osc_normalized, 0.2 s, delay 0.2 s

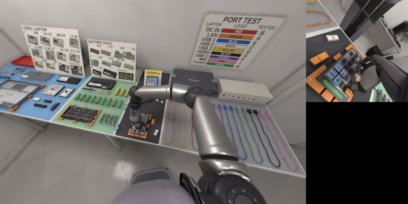R 430 38 32, 15 -5 -99, -93 33 -16, 13, tips 14 21 91, 14 58 91, 6 36 62, -8 34 55. Base. Head -8 52. Camera 126 -12 606, 61 -8 -79, -14 -99 0

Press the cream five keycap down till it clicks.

[0.000, -0.001, -0.033, 0.000, 0.000, 0.000, 0.67, 0.000, 0.000, 0.000, 0.000, 0.000, 0.000, 0.000, 0.000, 0.000, 0.000, 0.000, 0.000, 0.000, 0.000, 0.000, 0.000, 0.000]
